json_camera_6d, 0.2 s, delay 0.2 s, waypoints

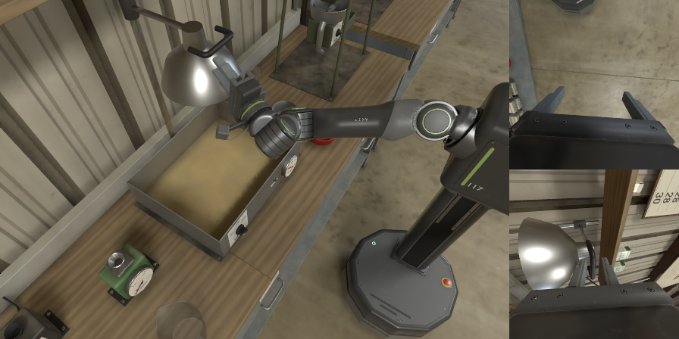R -78 -224 748, -57 -78 26, 12 -40 -91, 28. L 555 655 739, 3 59 81, 83 44 -35, 110. Camera 1953, -3 -59 -81
{"right": {"position": [-0.078, -0.224, 0.748], "rotation": [-0.810, 0.489, -0.324, 0.122, -0.399, -0.909], "gripper": 0.028}, "left": {"position": [0.555, 0.655, 0.739], "rotation": [0.557, -0.683, 0.472, 0.830, 0.436, -0.348], "gripper": 0.110}}

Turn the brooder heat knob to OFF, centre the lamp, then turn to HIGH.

{"right": {"position": [-0.084, -0.232, 0.752], "rotation": [-0.805, 0.494, -0.329, 0.125, -0.401, -0.908], "gripper": 0.028}, "left": {"position": [0.555, 0.655, 0.739], "rotation": [0.557, -0.683, 0.472, 0.830, 0.437, -0.347], "gripper": 0.110}}
